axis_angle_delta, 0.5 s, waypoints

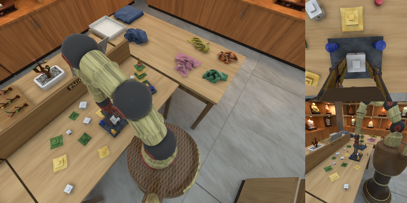R 444 -117 840, -1 1 -100, -21 -98 0, 59. Base. Camera 7 130 1829, 21 -45 -87, -90 -43 0

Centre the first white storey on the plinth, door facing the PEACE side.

position: 0.0 0.0 -0.7; rotation: -0.40 -0.86 0.31 0.1; gripper: 5.0
base: 0.0 0.0 0.0
